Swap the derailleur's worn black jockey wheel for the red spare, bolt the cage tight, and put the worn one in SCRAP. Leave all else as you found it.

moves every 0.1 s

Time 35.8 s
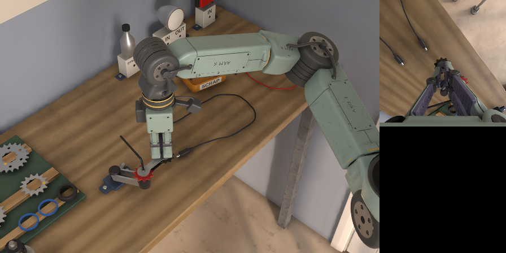C546 R481709432500600500497500400008e562673463

R501500503500558500500
R502500503500557500500e509481496
R503500503500557500500
R503500502500557500500
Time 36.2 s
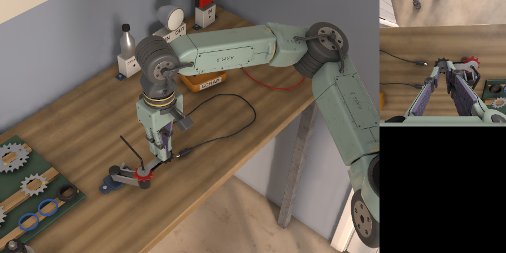C546 R482709433500600500422500437014e566665461

R503500501500557500500
R503500501500557500500e505495499
R503499500500558501500e504499501
R503500499500557501500e502502502
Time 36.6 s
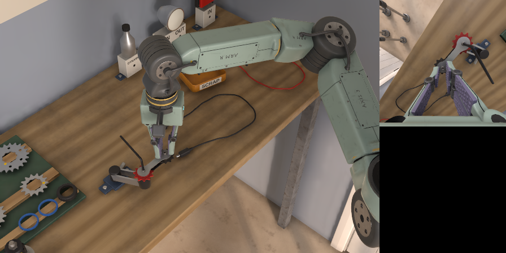C546 R483709433500600500402500519014e568662460

R503500498500557500500e502499500
R502501498500556500500e501501500
R502500498500557500500e501498499
R502499498500557500500e500501501
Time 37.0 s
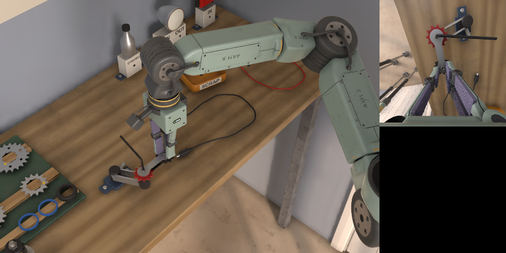C546 R484709432500600501441499581014e569661460

R501500497500558500500e500499500
R500501497500557500500e499501500
R499500497500557500500e499498499
R498499497500557500500e498501500
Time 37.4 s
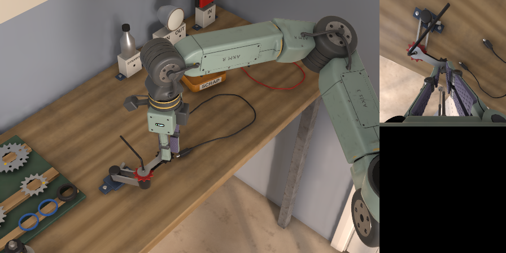C546 R484709431500600500533500594014e569661460

R498500497500558500500e498498498
R498501498500557500500e498501500
R498500498500557500500e498498499
R497500499500557500500e497501500
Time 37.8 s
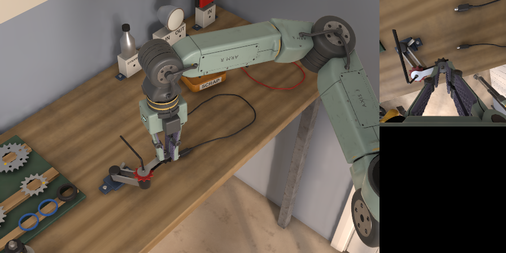C546 R483709430501600500589500545014e567661460

R496500500500557500500e496503500
R496500500500558500500e497503500
R497500501500558500500e500494497
R498499501500554500486
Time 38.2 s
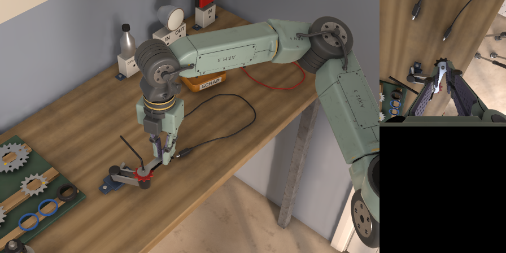C546 R482709430500600500587499451014e566661459

R499499501500533500500
hold
hold
hold
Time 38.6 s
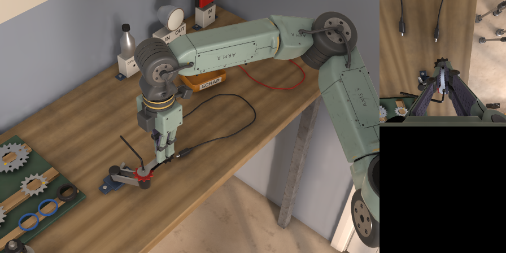C546 R481709430500600500569499428007e567657458

hold
hold
hold
R500500500500496500500
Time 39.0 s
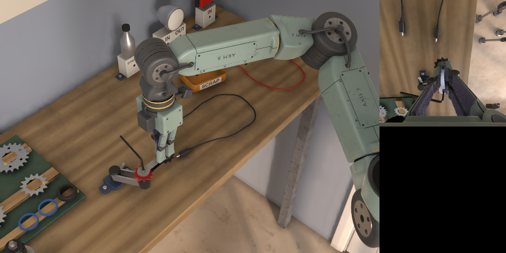C546 R481709430500600500570499428006e567657458

R501500499500476500500
R502500499500455500500
R503500499500446500500e496520508
R503500500500443500500
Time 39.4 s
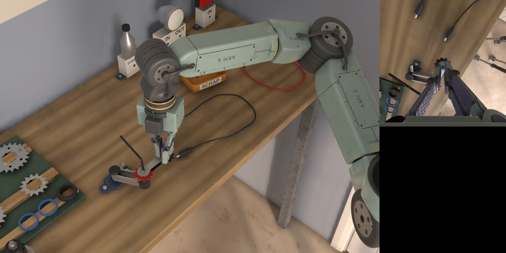C546 R482709430500600500594499466006e566663460

R503500500500443500500
R503500501500442500500
R503500502500443500500e499512504
R502500502500444500500e502504502
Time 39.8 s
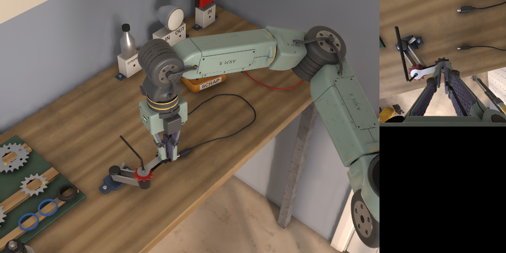C546 R484709430500600500581500558006e565670462

R502500503500442500500
R501500503500442500500e503498500
R500500503500443500500
R500500503500442500500e503497500
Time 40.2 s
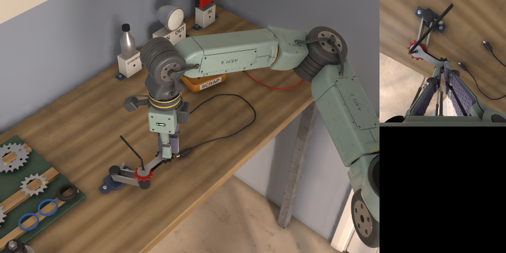C546 R484709431500600500508500600006e566671463

R499500503500443500500e502498500
R498500503500443500500e501498500
R498500502500443500500e500500500
R497500502500442500500e499501500
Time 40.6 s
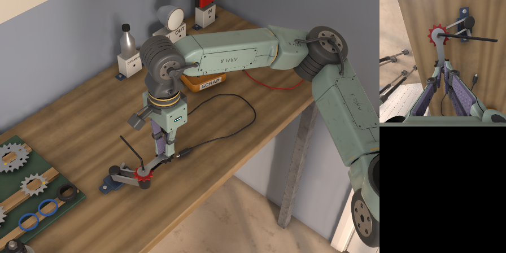C546 R484709433500600500429500570006e566670463

R497500501500444500500e499498499
R497500500500444500500
R497501500500442500500e499498499
R497501499499443500500
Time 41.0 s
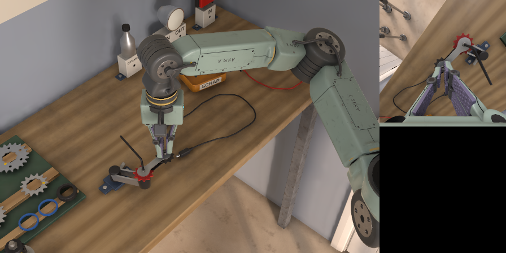C546 R483709433500600500400500493006e565670463

R497501498500442500500e497500499
R497501498500443500500e498497498
R498501497500443500500
R499501497500443500500e497499499
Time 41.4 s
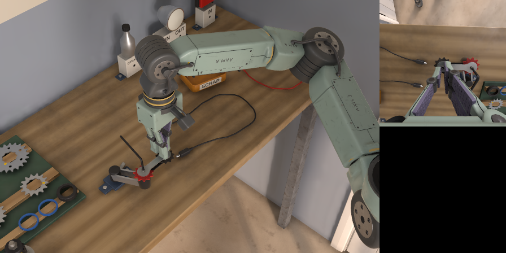C546 R481709433500600500442500419006e564671462

R499501497500443500500e499497499
R500501497500447500500
R500501498500467499500
hold
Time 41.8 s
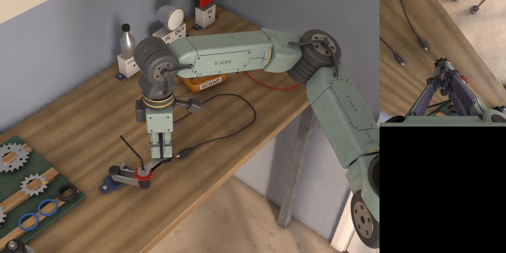C546 R481709431500600500506500400006e562672462

R500501500500498500500
hold
hold
R501501501500525500510
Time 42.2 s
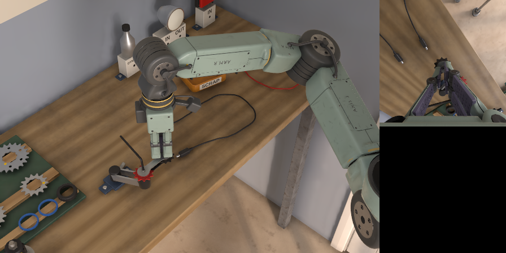C546 R481709431500600500511500401006e562672462

R501501503500549500508
R501500503500557500500
R502499503500557500500
R502499502500556501500
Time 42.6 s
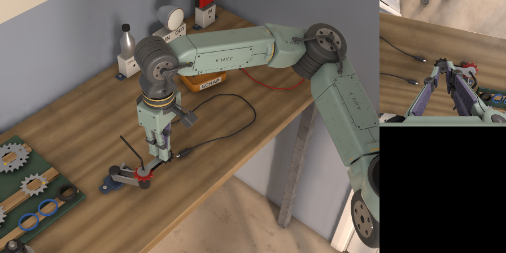C546 R481709433500600500437500422015e565666461

R502500502500557501500e510479494
R503500502500558500500e506489497
R504500501500558500500e504496499
R503500500500557500500e502503502
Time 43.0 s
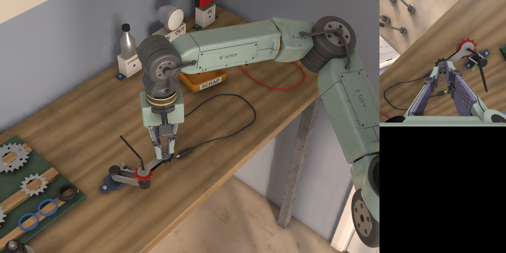C546 R483709433500600500400500498015e568661460

R503500499500557500500
R502500498500556500500e502500501
R502500498500557500500e502501501
R502500498500558500500e500505502
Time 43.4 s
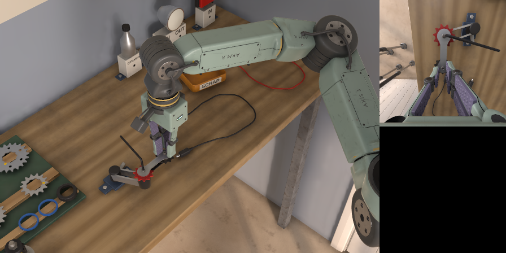C546 R484709432500600500433500574015e569661460

R502500498500557500500e501500500
R501500497500558500500e500502501
R500500497500557500500e500498499
R499500497500556500500e498501500
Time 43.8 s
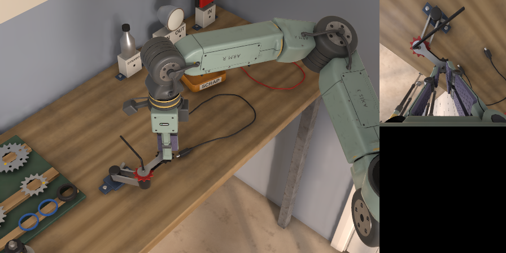C546 R484709431500600500513500599015e569661460

R499500497500557500500e499498499
R498500497500557500500e497501500
R498500498500556500500e498498498
R497500498500557500500e497501499
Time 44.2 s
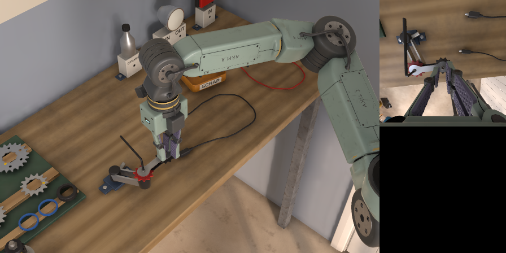C546 R484709430500600500584500555015e568661460

R497500499500558500500e497498498
R496500500500558500500e496502500
R497500501500558500500e498498499
R497501501500558500500e499496498
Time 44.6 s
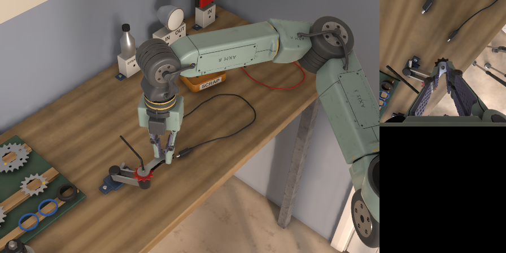C546 R482709430500600500596500471015e567661459

R498500501500553500486e499498499
R499500501500534500500
R500500501500512500500
R500500500
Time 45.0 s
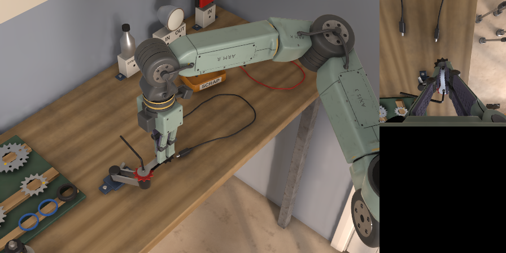C546 R482709430500600500570500428008e567660459

hold
hold
hold
hold
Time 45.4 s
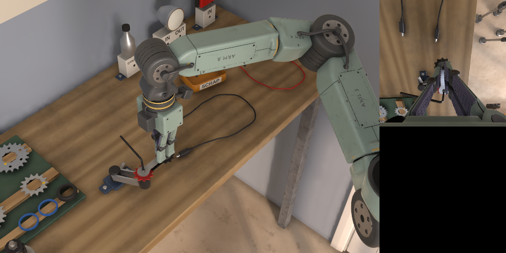C546 R482709430500600500569500428007e566660459

R500500500500496500500
R501500499500476500500
R502500498500454500500
R503500499500445500500e495521507
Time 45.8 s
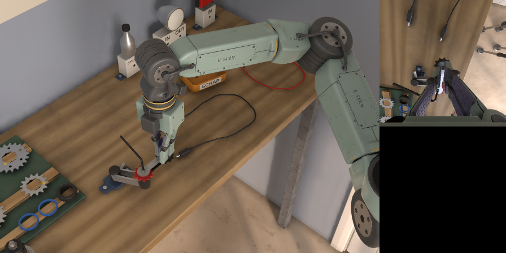C546 R482709430500600500590500457006e566663460

R503500499500443500500
R503500500500444500500
R503500501500443500500e500508503
R503500501500442500500e502501501
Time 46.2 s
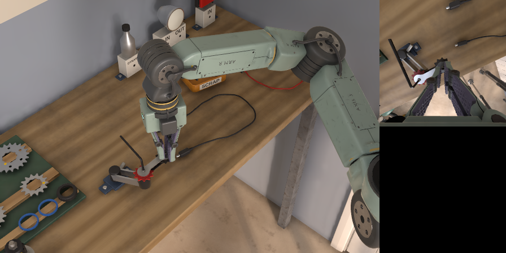C546 R483709430500600500596500529006e565670462

R502500502500442500500e502501501
R502500503500442500500e502499500
R501500503500443500500
R501500503500443500500e502498500
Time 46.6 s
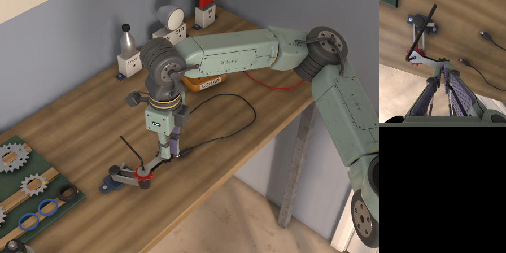C546 R484709431500600500529500596006e566671463

R500500503500443500500
R499500503500443500500e501498500
R499500503500441500500e500499500
R498500502500443500500e498499499
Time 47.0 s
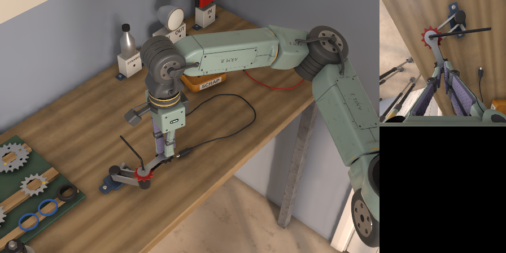C546 R484709432500600500446500584006e566670463

R497500502500443500500e499499499
R497500501500442500500e498502500
R497500501500442500500e499498499
R497500500500443500500
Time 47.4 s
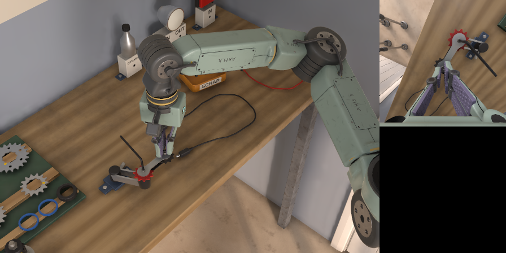C546 R483709433500600500401500514006e565670463

R497500499500443501500e498501500
R497500499500444500500e499498499
R497500498500443500500
R498500498500442500500e498499499
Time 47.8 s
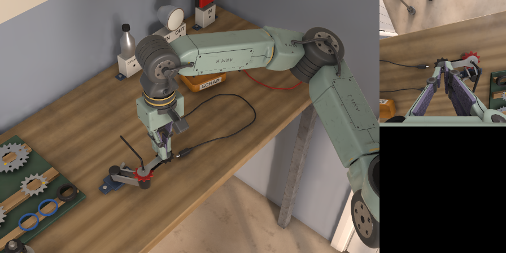C546 R482709433500600500418500442006e564671462

R498501497499442500500
R499501497500443500500e496507501
R499501497500447500500
R500501498500467500500
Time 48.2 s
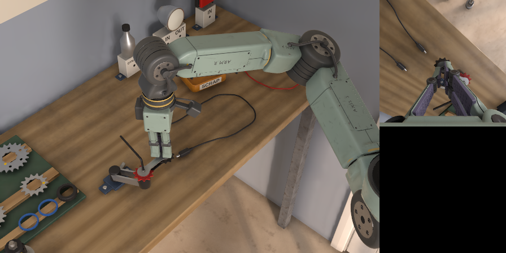C546 R481709432500600500499500400006e562673463

hold
R500501500500498500500
hold
hold
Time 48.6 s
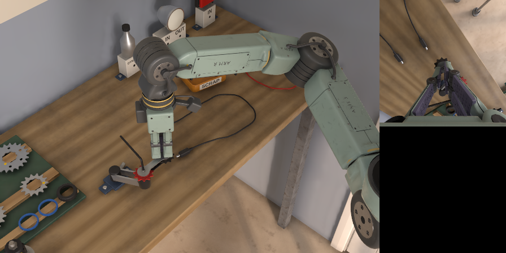C546 R481709431500600500511500401006e562674463

R500501501500525500510
R500501503500549500508
R501501503500556500500
R502501503500558500500
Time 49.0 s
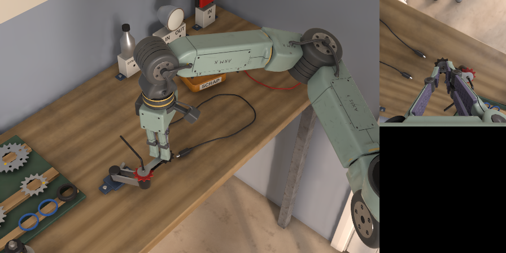C546 R481709432500600500455500410015e564670462

R503499502500557500500
R502499502500558500500
R502500502500557500500e510481495
R503500501500556501500e508488497
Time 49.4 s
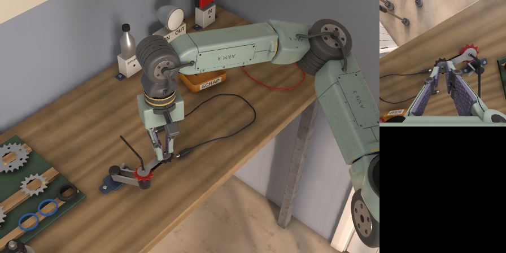C546 R482709433500600500406500466015e567662460

R504499500500556501500e505495499
R503500499500557500500e503500501
R503500498500557500500e502499500
R502500498500557500500e501501501
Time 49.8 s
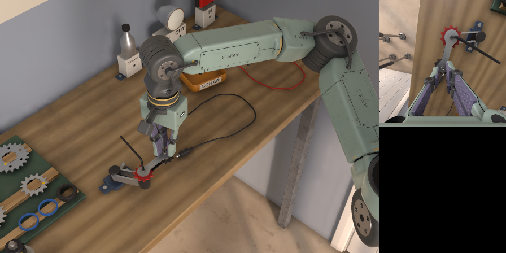C546 R484709433500600500412500548015e569661460

R502500498500558500500e501499500
R501500497500558500500e499503501
R501500497500559500500e500500500
R500500497500557500500e499503501
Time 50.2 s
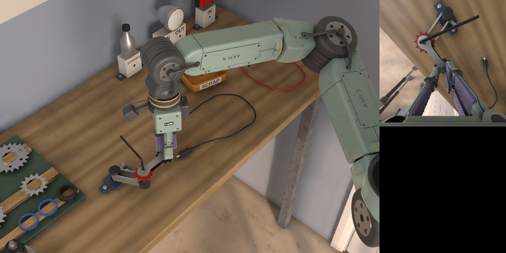C546 R484709432500600500491500600015e569661460

R500500497500558500500
R499501497500557500500e498500499
R498500498500556500500e498499499
R497500498500557500500e496502500
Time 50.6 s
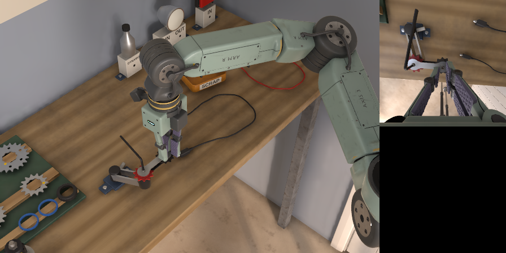C546 R484709430500600500570500571015e568661460

R497499498500557500500e497498499
R497500498500557500500e497502500
R497500500500557500500e498499499
R497501501500558500500e497503500
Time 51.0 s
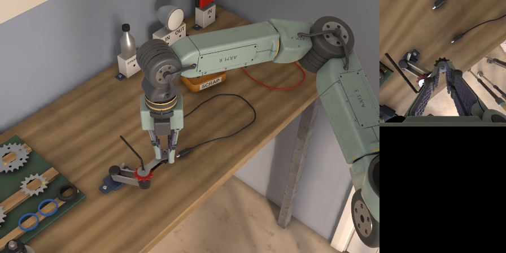C546 R483709430500600500600500493015e567661459

R497500501500557500500e499498499
R497500501500553500486
R499499501500534500500
R500500501
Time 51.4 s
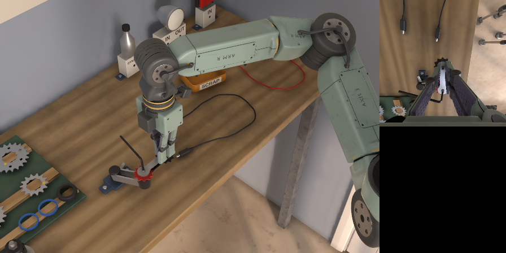C546 R482709430500600500572499431011e567658458

hold
hold
hold
R500501500500496500500
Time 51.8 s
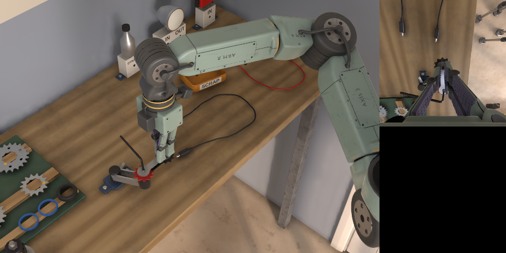C546 R481709430500600500570499428007e567658458

R501501499500476500500
R502501499500455500500e497518507
R503500499500445500500
R503500499500443500500
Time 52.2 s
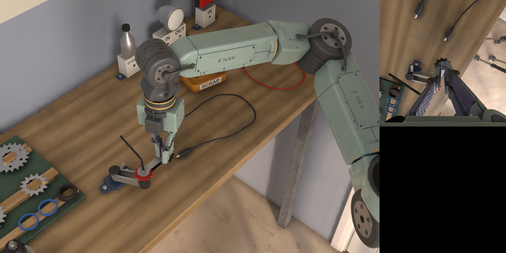C546 R482709430500600500597500477006e566664460

R503500500500443500500
R503500501500443500500
R503500502500443500500e500508503
R502500502500442500500e501504502
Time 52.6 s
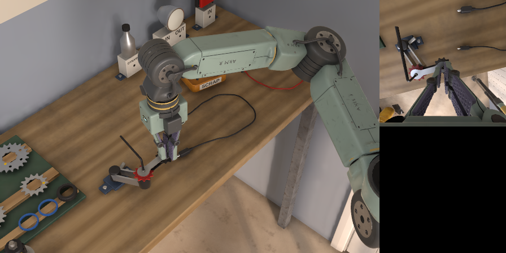C546 R484709430500600500581500559006e565670462

R502500503500443500500e502501501
R501500503500443500500e503500501
R500500503500443500500e501503501
R500501503500443500500e502498500
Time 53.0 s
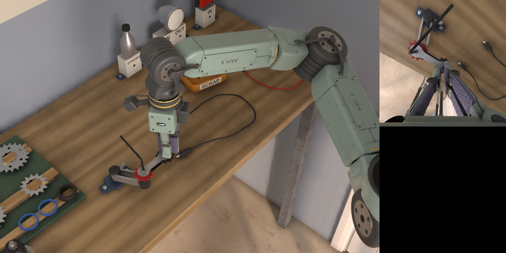C546 R484709431500600500508500600006e566670463

R499501503500443500500
R498501503500443500500e501498500
R498501502500443500500
R497501502500442500500e500498499
